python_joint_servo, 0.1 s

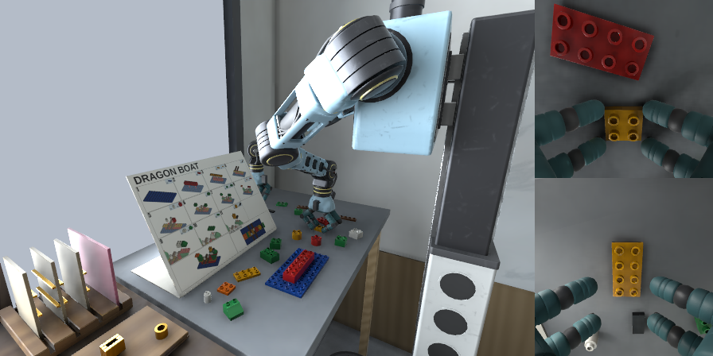R joints 72 20 -107 51 -89 62 -50, 566 -183 33, 0 0 -100, -12 -99 0, 40, tips 19 -28 113, 19 28 113, -19 28 113, -19 -28 112. L joints 57 -15 -112 71 -118 70 -89, 269 -143 -4, 0 0 -100, -99 11 0, 29, tips 19 22 110, 19 -23 110, -19 -23 110, -19 23 110. Torso joints 757. Base. Camera -44 688 421, 52 -81 -26, -84 -54 0
right.servo_j([1.264, 0.349, -1.863, 0.886, -1.555, 1.079, -0.873])
right.gripper.move(0.040)
right.move_thumb(0.019, -0.028, 0.113)
right.move_index(0.019, 0.028, 0.113)
right.move_middle(-0.019, 0.028, 0.113)
right.move_ring(-0.019, -0.028, 0.112)
left.servo_j([0.988, -0.267, -1.961, 1.237, -2.067, 1.221, -1.549])
left.gripper.move(0.029)
left.move_thumb(0.019, 0.022, 0.110)
left.move_index(0.019, -0.023, 0.110)
left.move_middle(-0.019, -0.023, 0.110)
left.move_ring(-0.019, 0.023, 0.110)
torso.move(0.757)
base.move(0.000, 0.000, 0.000)

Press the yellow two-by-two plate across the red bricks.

right.servo_j([1.264, 0.348, -1.863, 0.885, -1.554, 1.079, -0.874])
right.move_thumb(0.019, -0.029, 0.113)
right.move_index(0.019, 0.029, 0.113)
right.move_middle(-0.019, 0.029, 0.113)
left.gripper.move(0.017)
left.move_thumb(0.019, 0.018, 0.109)
left.move_index(0.019, -0.016, 0.109)
left.move_middle(-0.019, -0.016, 0.109)
left.move_ring(-0.019, 0.015, 0.109)
